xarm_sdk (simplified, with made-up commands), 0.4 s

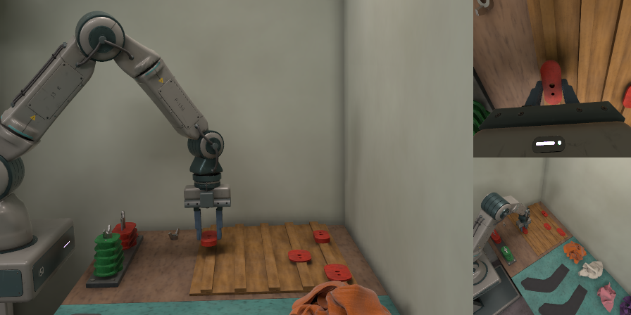R 521 140 56, 0 0 -100, 100 0 0, 38. Base. Camera 605 -1321 478, -1 99 -16, 100 0 -3
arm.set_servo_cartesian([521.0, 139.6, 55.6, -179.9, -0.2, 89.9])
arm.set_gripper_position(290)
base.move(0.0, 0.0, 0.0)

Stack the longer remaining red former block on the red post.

arm.set_servo_cartesian([454.9, 172.2, 103.7, -179.8, -0.1, 89.9])
arm.set_gripper_position(220)
